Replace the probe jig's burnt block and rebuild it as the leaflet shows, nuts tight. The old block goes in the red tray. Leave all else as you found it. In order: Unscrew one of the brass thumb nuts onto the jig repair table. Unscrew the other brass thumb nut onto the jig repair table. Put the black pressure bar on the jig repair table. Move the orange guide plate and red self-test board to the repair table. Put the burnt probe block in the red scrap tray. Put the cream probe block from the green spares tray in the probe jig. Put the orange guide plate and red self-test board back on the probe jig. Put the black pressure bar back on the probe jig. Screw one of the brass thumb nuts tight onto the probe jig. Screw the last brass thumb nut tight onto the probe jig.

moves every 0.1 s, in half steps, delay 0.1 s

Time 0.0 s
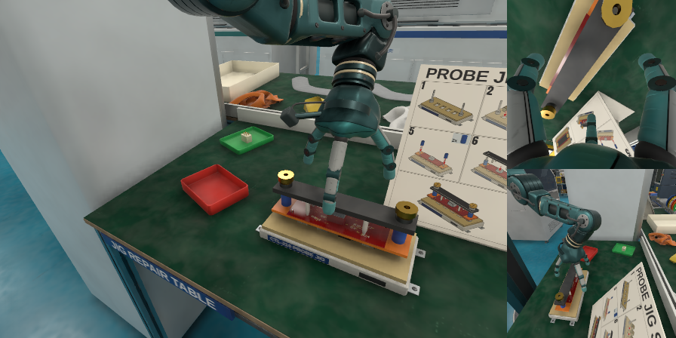C532 R533571352500600500545500589148t500416653i573542653m427542653e490493330

hold
R503496505502496499500t500506500i495497500m505497500
R509490513505492497500t500512500i490494500m510494500
R515480522507484496500t500511500i490494500m510494500
R521468532512476493500t500509500i491495500m509495500
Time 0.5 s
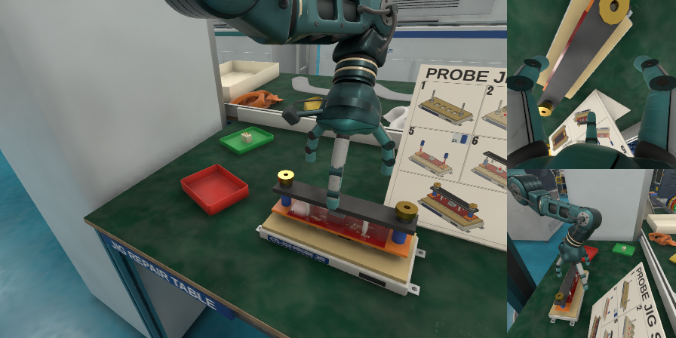C532 R534570354501600502541497591134t500425653i565538653m435538653e490493330

R522462537515470491500t500506500i491495500m509495500
R520458536515468491500t500505500i491495500m509495500
R516454535513466491500t500505500i491495500m509495500
R510454532511464490500t500507500i491495500m509495500
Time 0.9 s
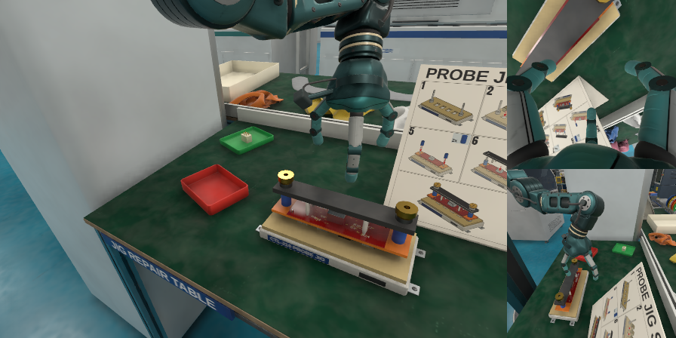C532 R539561362505599513519486597112t500433653i555531653m445531653e488495331

R505456528508464492500t500508500i491495500m509495500
R502456525508466492500t500508500i490494500m510494500
R496454522506464491500t500508500i490494500m510494500
R490458516504464491500t500508500i490494500m510494500
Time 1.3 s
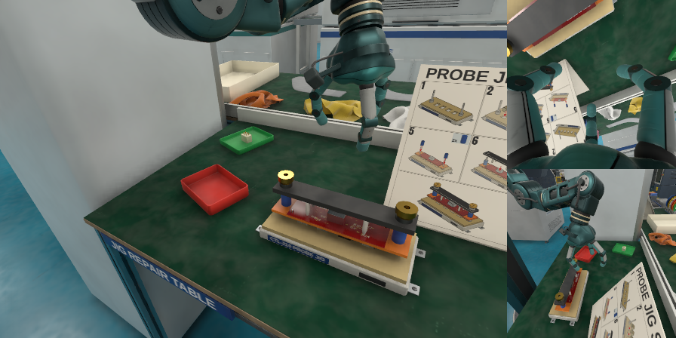C532 R539551368507597521492479598089t500442653i544525653m456525653e485498331

R485460511502464490500t500508500i490494500m510494500
R480462507502464492500t500509500i489494500m511494500
R476464504500464492500t500512500i490494500m510494500
R472468497498464493500t500512500i495497500m505497500
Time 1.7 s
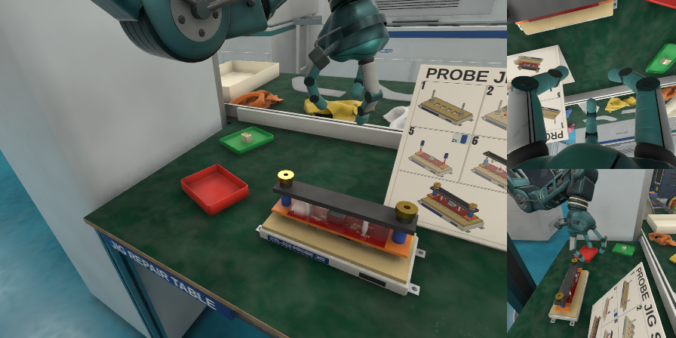C532 R536543370507597525465479591063t500453653i532518653m468518653e480502330

R467472492496464493500t500513500i496498500m504498500
R462478486493464494500t500506498i491495497m509495497
R457484481493464496500t500521492i472484486m528484486
R455488476490464498500t500504500i501500500m499500500
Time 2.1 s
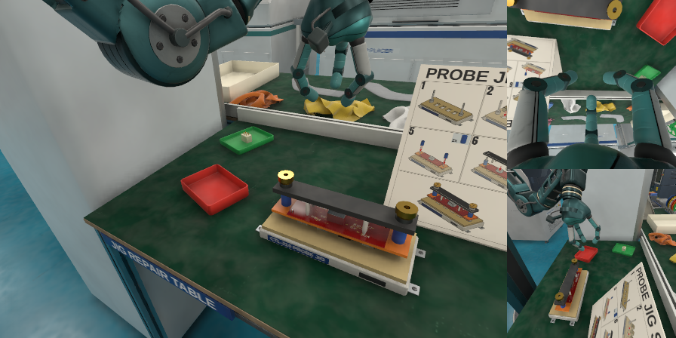C532 R528537368505597523441484579041t500467652i523513651m477513651e474507327

R452492471488464497500t500513497i490494495m510494495
R449498466486464498500t500493504i515509506m485509506
R446504461485466500500
R443508458485466502500
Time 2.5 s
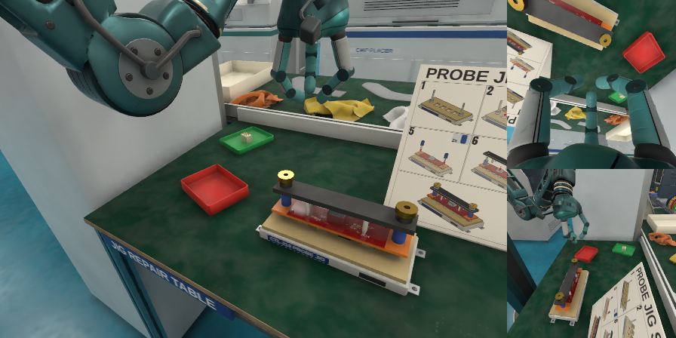C532 R518536361502599515422492562028t500475651i518510650m482510650e467513323

R445512457484470504500
R449514458484472504500
R461514465487476501500
R479510476490480498500
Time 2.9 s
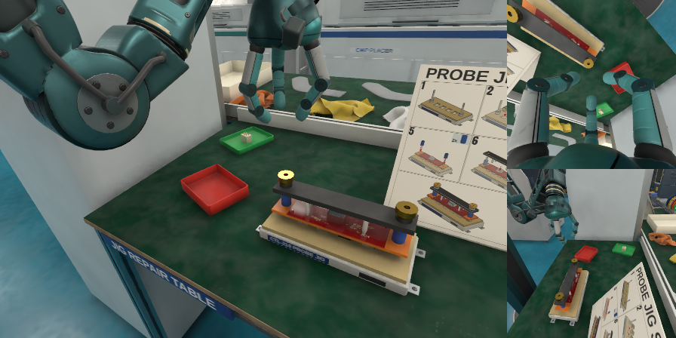C532 R506538351498600504410496544043t500470653i526515652m474515652e458518317

R489506485493486496500
R494504490497490497500
R497504495498494500500
R500502498
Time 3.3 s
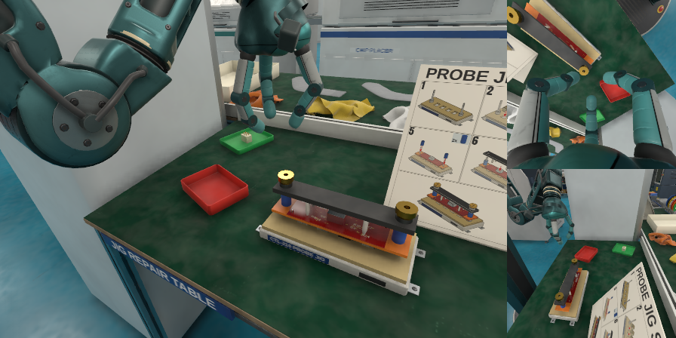C532 R504540348500600500406500535044t500470653i526515652m474515652e454520313

hold
hold
hold
B505500500
B516500500
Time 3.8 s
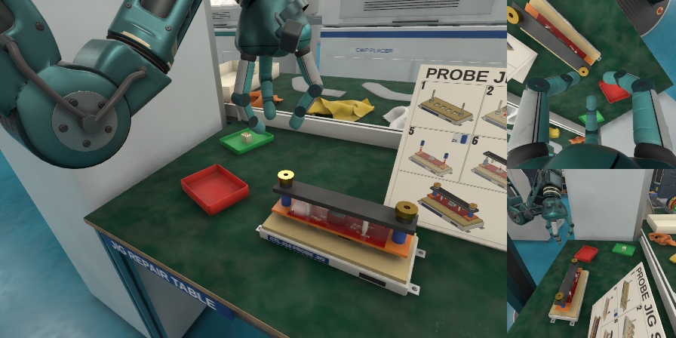C532 R504540348500600500406500534044t500470653i526515652m474515652e454520313

B527500500
B527500500
B517500500
R500500500
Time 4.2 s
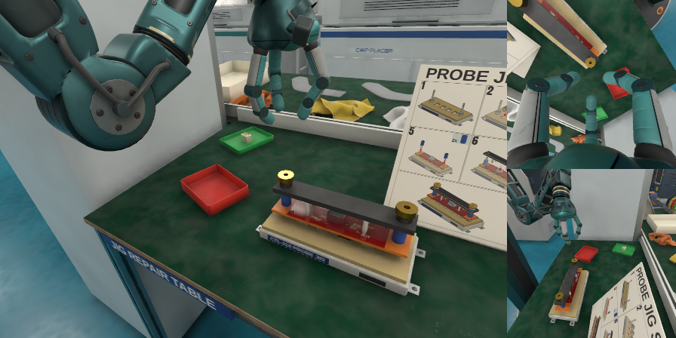C532 R509540358500600500406500534044t500470653i526515652m474515652e458520320

hold
hold
hold
hold
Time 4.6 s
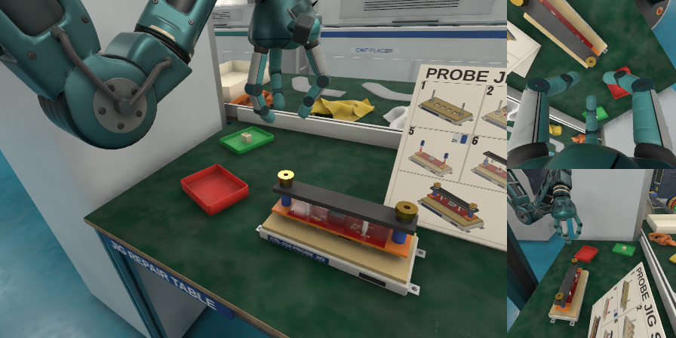C532 R508539356500600500406500534044t500470653i526515652m474515652e459520322

hold
hold
hold
hold
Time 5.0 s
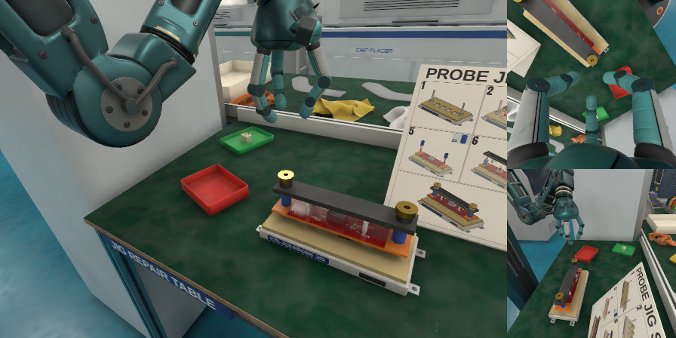C532 R509540358500600500406500534044t500470653i526515652m474515652e459520322

R499502498
R501516502e500514500
R501534504e500532500
R500544502e500544500
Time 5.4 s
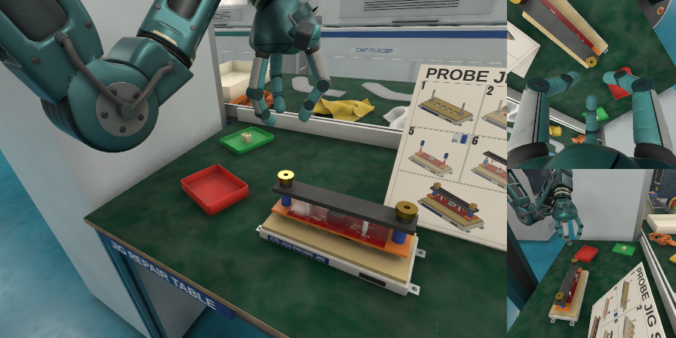C532 R509542357500600500406500534044t500470653i526515652m474515652e459521321

R500544498e500544500
R500538498e502542500
R500526498e501532502
R500510500
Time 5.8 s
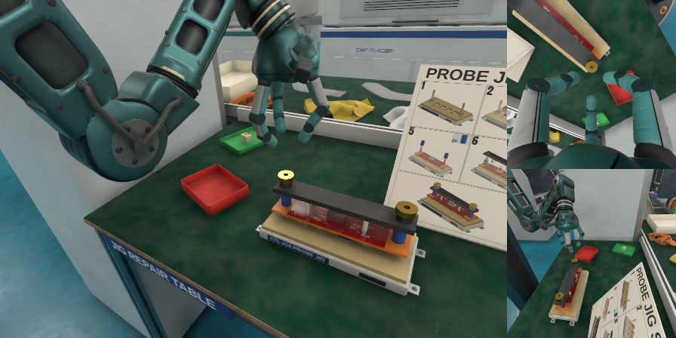C532 R509551357500600500406500534044t500470653i526515652m474515652e459531321

hold
hold
hold
hold
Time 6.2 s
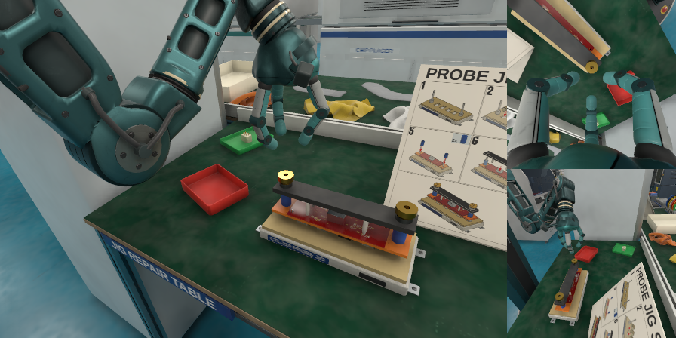C532 R509552357500600500406500534044t500470653i526515652m474515652e459532322

R500514500500506500500
R500530500500512500500
R499546498500520500500
R497560497500528500500
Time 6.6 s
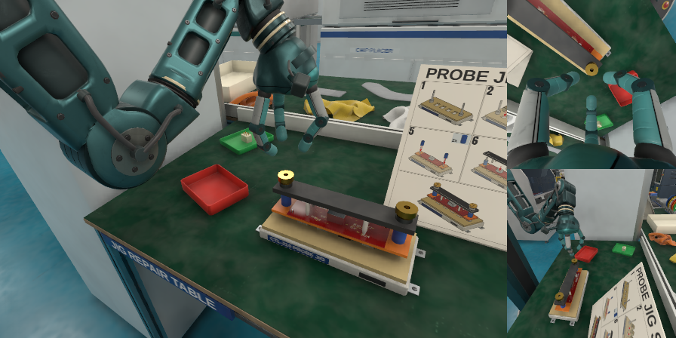C532 R509556357500600500408500540044t500470653i526515652m474515652e458533321

R497566495500530500500
R499560496500528498500
R500544498500522498500
R500530500500514500500
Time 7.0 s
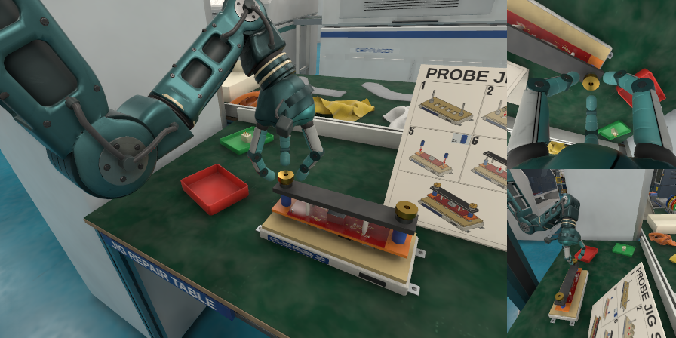C532 R509569356500600500419500558044t500470653i526515652m474515652e456534318

R500514500
hold
hold
R500500500t500503500i498499501m502499501
R501500502t500509500i493496501m507496501
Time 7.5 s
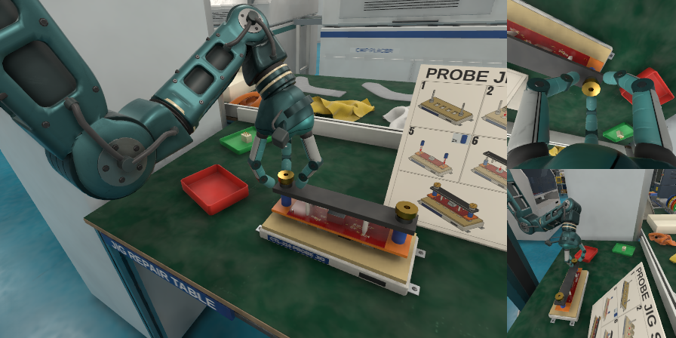C532 R509571356500600500421500561044t500470653i526515652m474515652e456534318

Rt500512500i490494500m510494500
Rt500506498i493496497m507496497
Rt500521490i474485485m526485485
Rt500535477i460477465m541476464
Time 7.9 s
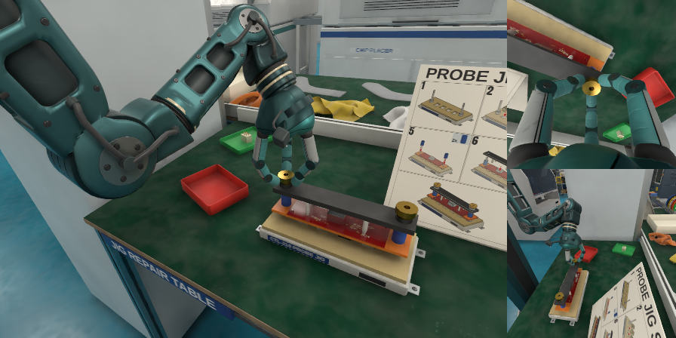C532 R509571357500600500421500561026t500479652i518510652m481511652e456534318

Rt500539472i456475457m545474455
R500498502500496498500t500533477i462478466m541476463
R500496502500468500500t500530480i465480470m539477467
R500496502500438500500t500532479i463479468m541476464
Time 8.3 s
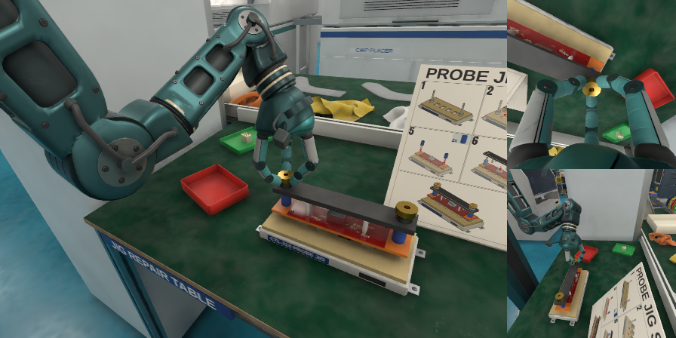C532 R509572356501600500419501559021t500482651i515509650m482510651e455534318

R500496502500424500500t500535474i459477461m544474457
R500496502500422500500t500538470i456475454m547473450
R498496501502422499500t500540468i455474451m548472447
R498496501502422499500
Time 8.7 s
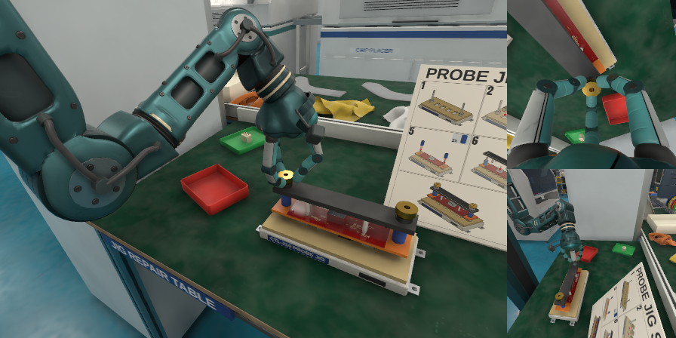C532 R509572356500600499400500508020t500483650i515509650m482510651e451536312

R498496501500420500500
R496496501500426500500
R496496501500454498500
R496496501502482499500
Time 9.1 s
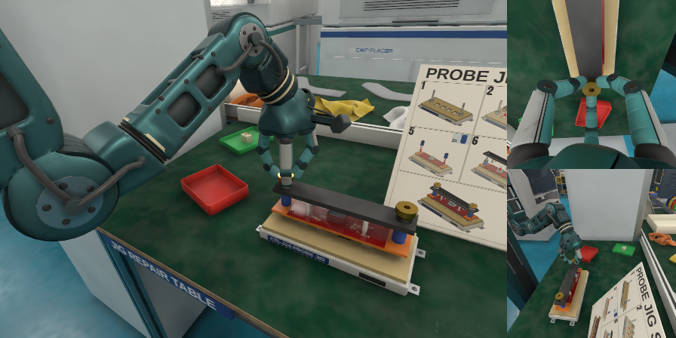C532 R509572356500600500410500457020t500483650i515509650m482510651e448537307

hold
hold
R494496500t500532478i462479467m541476463
R490496499t500512494i485492492m517490491
R486496498t500499500i500500501m500500501
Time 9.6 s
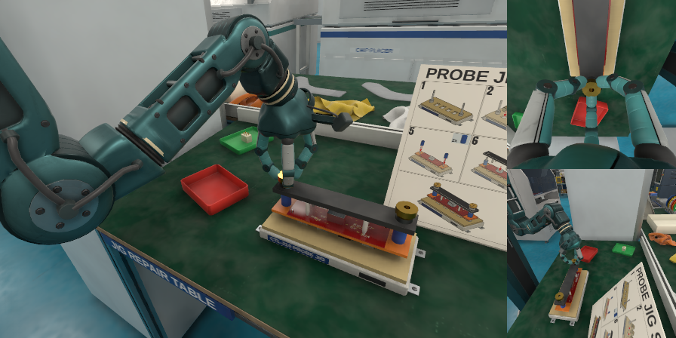C532 R509572357501600501412501453020t500483651i515509650m482510651e448537306

R483498496t500499500i501500500m499501500
R477500494t500500499i501500499m498501500
R474500495t500502499i501501499m498501500
R467502508t500501498i505503500m495503500
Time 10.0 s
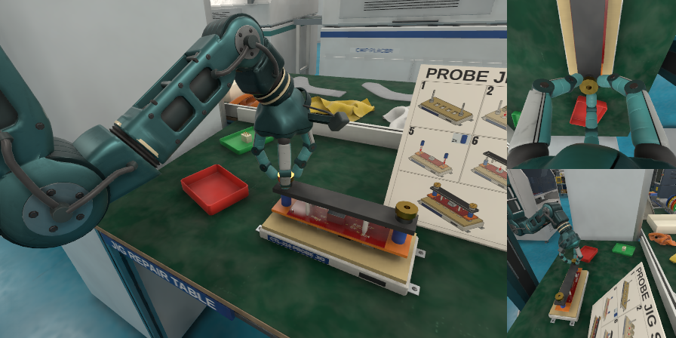C532 R508571356501600501412502453028t500474653i516510651m481511652e446537305

R459504516t500497497i510506501m491505500
R451504504t500498497i510506501
R453500484498500501500t500498498
R468500463i504502501m498501501
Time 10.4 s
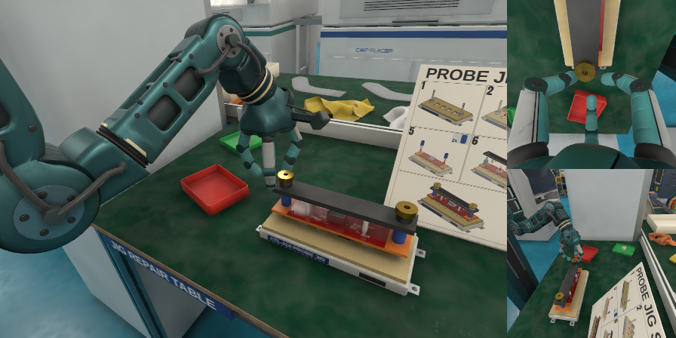C532 R501571358501600501412501453044t500467652i524514651m474515652e444537303

R490500452m499501501
R516502453t500500501
R540502465
R550502490t500495503
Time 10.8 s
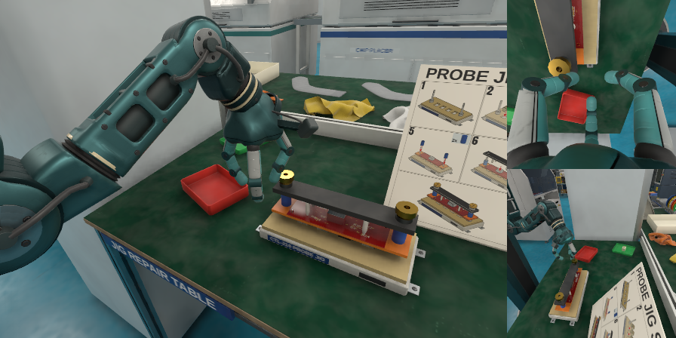C532 R497571350501600500412501452047t500470650i528516652m471517653e439537297

R548502514t500493503
R531502539t500491503
R510500550t500491502
R483500549
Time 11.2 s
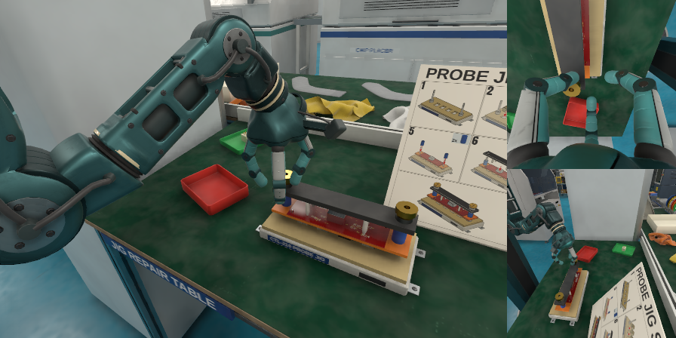C532 R506571351501600500411501453050t500467652i528516652m471517653e444537302

R464500534
R457500507t500503500
R459498483t500504499
R474498464t500504499
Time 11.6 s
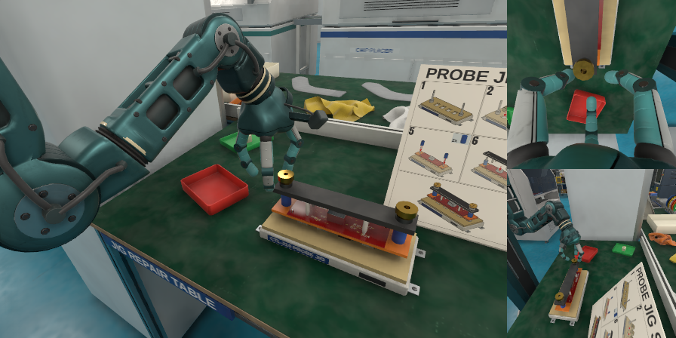C532 R500571358501600500412501453053t500462653i528516652m471517653e444537303

R491500454t500504499
R517502451t500504499
R539502462
R551500488t500497501
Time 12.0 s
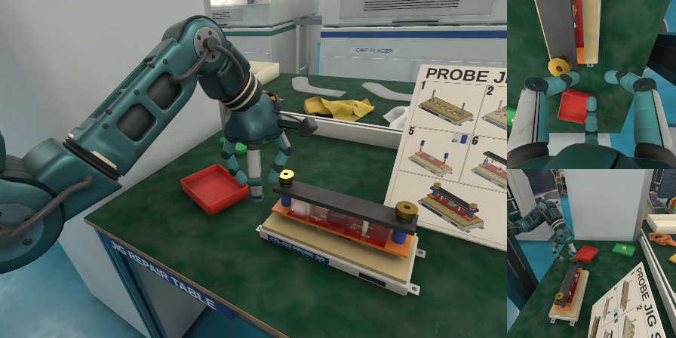C532 R497571350501600500412501452047t500471651i528516652m471517653e439537297

R552500515t500495502
R533500540t500493502
R509500552t500491503
R483500551
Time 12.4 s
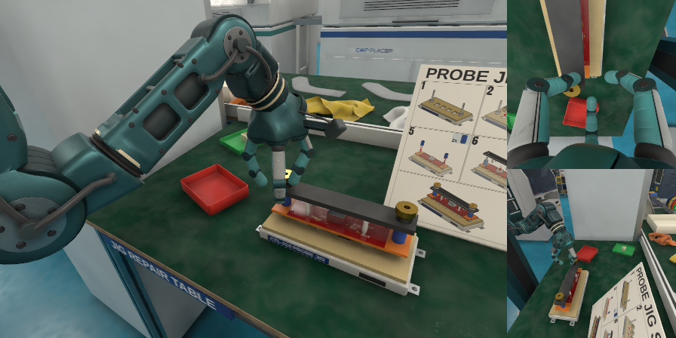C532 R506571350501600500411500454048t500470652i528516652m471517653e444537302

R464500534t500499500
R457500507t500502499
R458500485
R474498464t500503499
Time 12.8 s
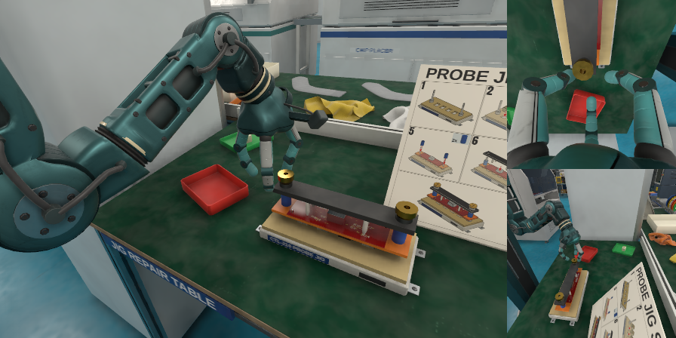C532 R500571358501600500412501453052t500463653i528516652m471517653e444537303

R493500455t500503499
R520500454t500503499
R540500465
R550500490t500496502
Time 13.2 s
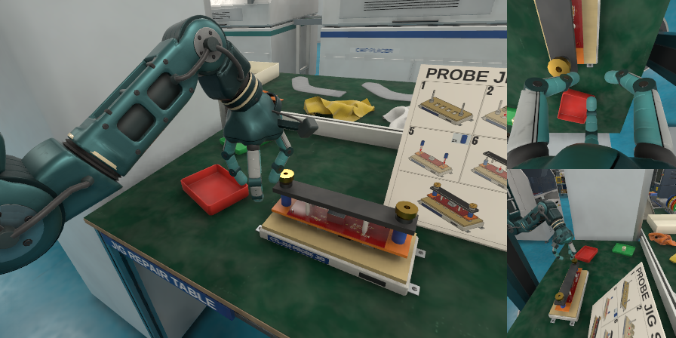C532 R497571350501600500412501452047t500471651i528516652m471517653e439537298

R550502515t500494502
R534500538t500492503
R511500552t500490503
R485500552
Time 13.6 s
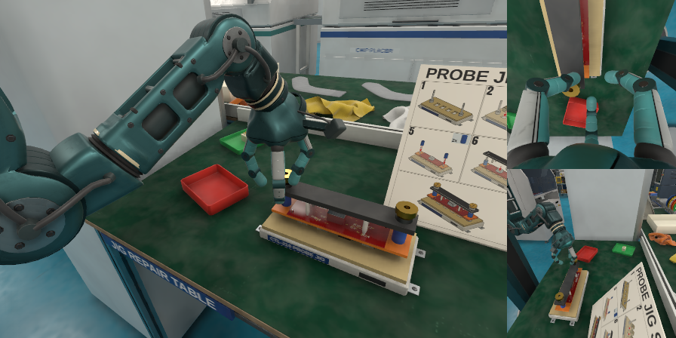C532 R506571350501600500411500454048t500469652i528516652m471517653e444537302

R464500536t500499500
R456498509t500502499
R458498485t500503499
R476500465t500504499
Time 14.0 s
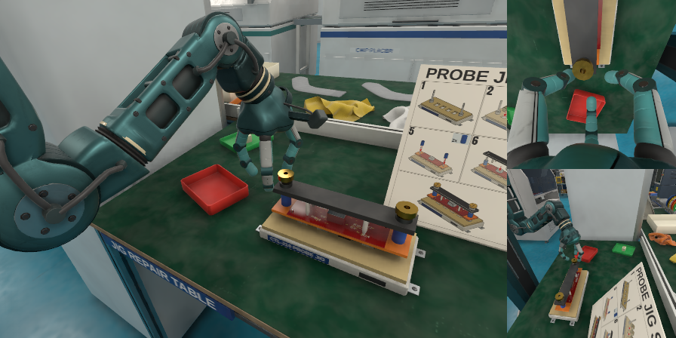C532 R500571358501600500412501453052t500463654i528516652m471517653e444537303

R493500455
R518500453
R540500467
R552502491
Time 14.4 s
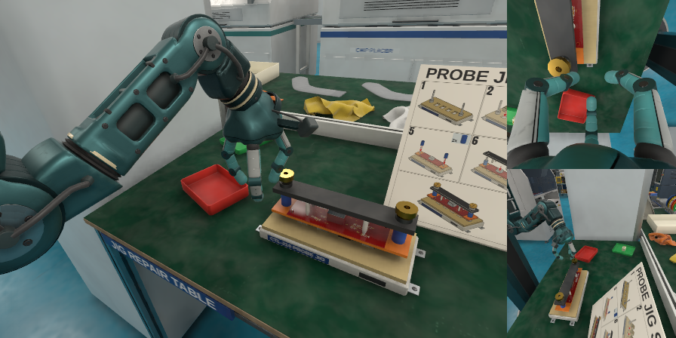C532 R496571351501600500412501452048t500470652i528516652m471517653e439537297

R550502515t500494501
R532500537t500491502
R510500548t500490502
R498500541
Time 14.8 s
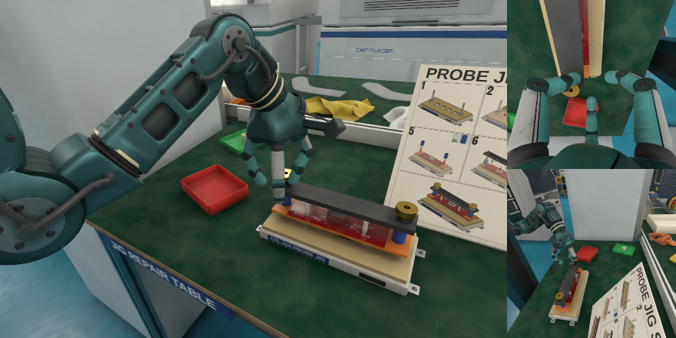C532 R506571350501600500411500454048t500469652i528516652m471517653e444537302

hold
Rt500502500
Rt500503500
Rt500504500
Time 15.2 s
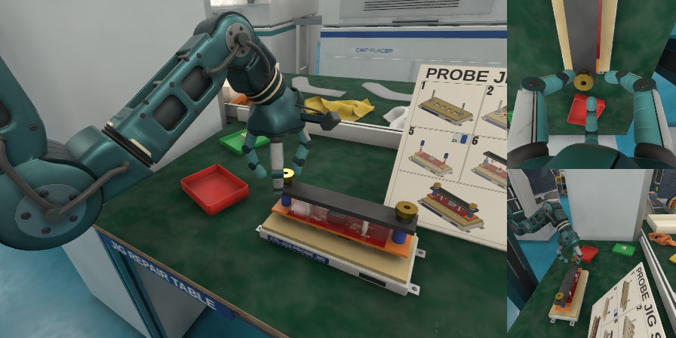C532 R505571356501600500412500453052t500463653i528516652m471517653e445537304

Rt500504499
R500500500t500504499
R500500500t500504499
R500500498
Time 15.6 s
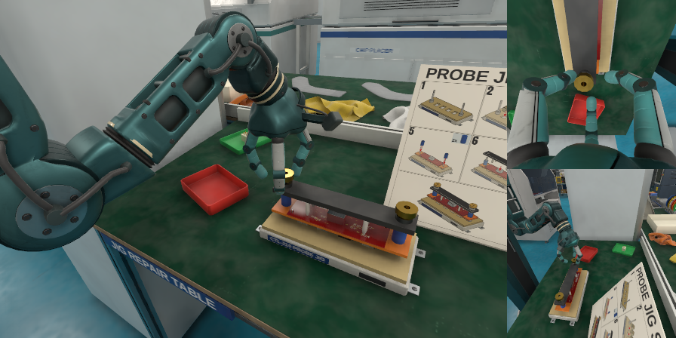C532 R506571356500600500412500453051t500465653i528516652m471517653e446537304

Rt500504499
hold
hold
R482500512t500504499
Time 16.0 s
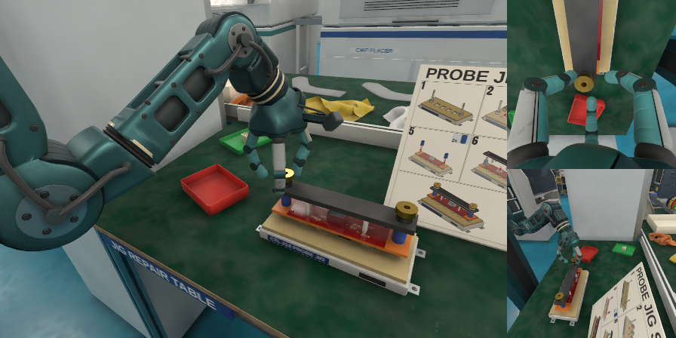C532 R506571355500600500412501453050t500466653i528516652m471517653e446537304

R468500521
R457500507
R456500487
R470500465t500504499
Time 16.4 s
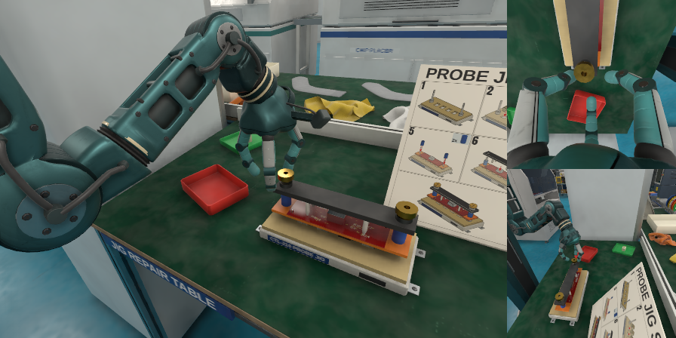C532 R501571358501600500412501453050t500466653i528516652m471517653e444537303

R488500451
R517500451
R540500465
R550500490t500496501
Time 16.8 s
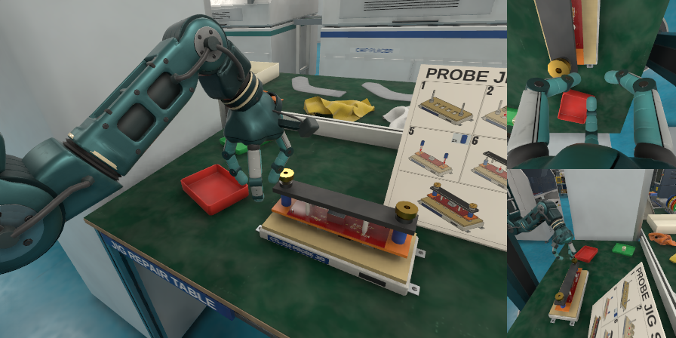C532 R497571350501600500412501453046t500473651i528516652m471517653e439537298

R547500516t500494501
R529500539t500492502
R510500550t500492502
R483498549t500494502
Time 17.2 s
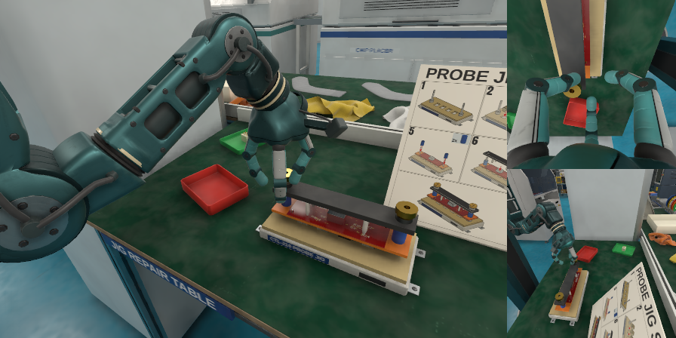C532 R506571351500600500411500454047t500470651i528516652m471517653e444537302

R464500534
R456498509
R458498485t500501500
R474500464t500503499
